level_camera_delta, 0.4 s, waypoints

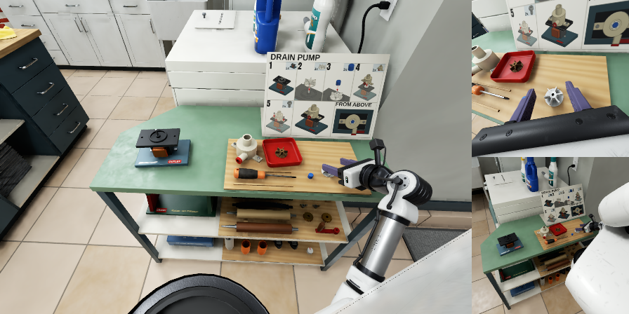R 313 533 447, -30 56 77, 93 1 36, 59. Base. Head -24 48. Camera 591, 0 74 67, 100 0 0

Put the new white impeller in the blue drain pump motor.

R497533508500501500500 B500500500
